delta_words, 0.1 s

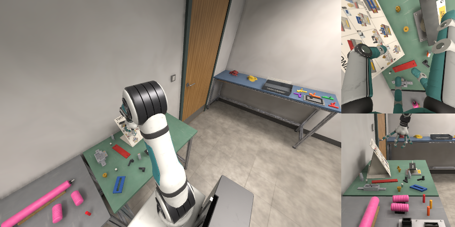R -273 641 612, -8 94 32, -49 24 -84, 78, tips 0 -54 147, 113 -37 129, 25 35 147, -25 35 147, -113 -37 129. Base. Camera 899, 0 63 78, 100 0 0

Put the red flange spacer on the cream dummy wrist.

R left 57 down 16 near 12 tipaway 1 tipleft 7 close 12t500510500i500500500m497495500r503495500l500500500
